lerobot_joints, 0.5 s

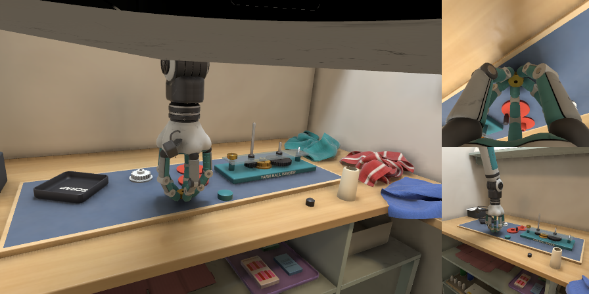R joints -25 53 106 0 21 -1, 503 208 41, 0 0 -100, 90 44 0, 21, tips 0 -17 146, 17 -6 147, 11 15 146, -12 15 147, -17 -6 146. Torso joints 861. Camera -28 181 289, 96 -8 -27, -7 -100 5
{"j1.pos": -25.0, "j2.pos": 53.3, "j3.pos": 105.8, "j4.pos": -0.2, "j5.pos": 20.7, "j6.pos": -1.1, "grip.pos": 13, "thumb_x.pos": 0.0, "thumb_y.pos": -17.1, "thumb_z.pos": 146.5, "index_x.pos": 17.3, "index_y.pos": -5.6, "index_z.pos": 146.7, "middle_x.pos": 11.1, "middle_y.pos": 15.3, "middle_z.pos": 145.8, "ring_x.pos": -11.7, "ring_y.pos": 14.8, "ring_z.pos": 147.2, "little_x.pos": -16.8, "little_y.pos": -5.6, "little_z.pos": 146.1, "t1.pos": 861.2}

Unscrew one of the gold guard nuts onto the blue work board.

{"j1.pos": -25.1, "j2.pos": 55.5, "j3.pos": 104.7, "j4.pos": -0.4, "j5.pos": 19.7, "j6.pos": 0.2, "grip.pos": 4, "thumb_x.pos": 0.0, "thumb_y.pos": -7.8, "thumb_z.pos": 141.6, "index_x.pos": 5.8, "index_y.pos": 0.3, "index_z.pos": 140.2, "middle_x.pos": 4.0, "middle_y.pos": 5.3, "middle_z.pos": 139.5, "ring_x.pos": -0.9, "ring_y.pos": 4.1, "ring_z.pos": 139.7, "little_x.pos": -6.3, "little_y.pos": -4.0, "little_z.pos": 141.1, "t1.pos": 861.2}
